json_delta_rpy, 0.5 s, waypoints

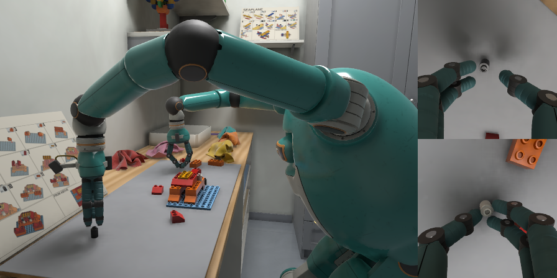R 537 -272 43, -9 -8 -99, -98 -16 10, 8, tips 0 -15 145, 12 14 147, -12 6 147. L 601 292 58, -3 6 -100, 48 -88 -6, 29, tips 0 24 146, 12 -22 146, -12 -23 147. Base. Camera 259 883 338, 14 -98 -16, -99 -14 1

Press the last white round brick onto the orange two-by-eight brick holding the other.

{"right": {"position": {"x": -61.3, "y": 145.6, "z": 75.1}, "rotation": {"roll": -0.5, "pitch": 0.4, "yaw": 26.7}, "grip": 0.00, "thumb": {"thumb_x": 0.0, "thumb_y": 14.4, "thumb_z": -5.2}, "index": {"index_x": 0.0, "index_y": -13.7, "index_z": -4.9}, "middle": {"middle_x": 0.0, "middle_y": -6.0, "middle_z": -4.0}}, "left": {"position": {"x": -0.1, "y": 0.1, "z": 0.3}, "rotation": {"roll": 0.1, "pitch": -0.1, "yaw": -0.3}, "thumb": {"thumb_x": 0.0, "thumb_y": 0.5, "thumb_z": 0.5}, "index": {"index_x": 0.0, "index_y": 0.1, "index_z": 0.1}, "middle": {"middle_x": 0.0, "middle_y": -0.3, "middle_z": 0.1}}, "base": {"forward": -0.4, "left": -0.3, "turn_left": 0.0}}
